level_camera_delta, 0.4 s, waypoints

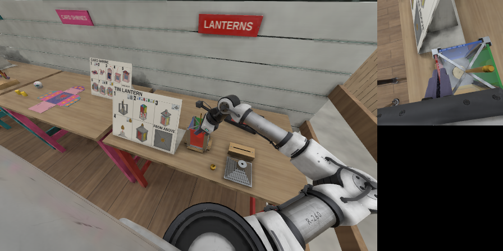R 43 469 419, -47 86 17, 33 0 94, 3. Base. Camera 1406, 0 71 70, 100 0 0

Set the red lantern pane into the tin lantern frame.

R500510500500502500497 B500500500
